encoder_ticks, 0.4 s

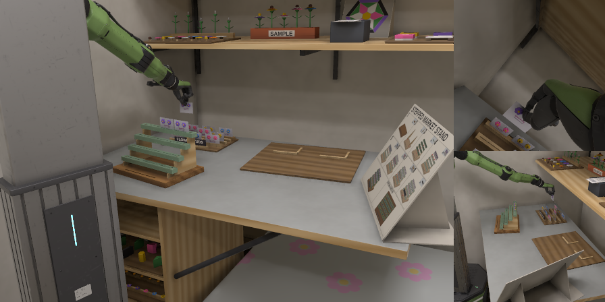R joints 20 54 32 -32 58, 385 -806 169, 0 -35 -94, 34 -88 33, 0, tips 21 46 121, 21 58 125, 5 34 78, -9 33 67. Torso joints 834. Base. Camera -1215 396 559, 71 -64 -30, -68 -74 -3
2271,2662,2417,1683,2708,0,21,46,121,21,58,125,5,34,78,-9,33,67,834,0,0,2048

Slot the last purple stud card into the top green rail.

2228,2661,2472,1625,2751,0,21,53,118,21,51,123,5,33,79,-9,33,67,833,0,0,2048
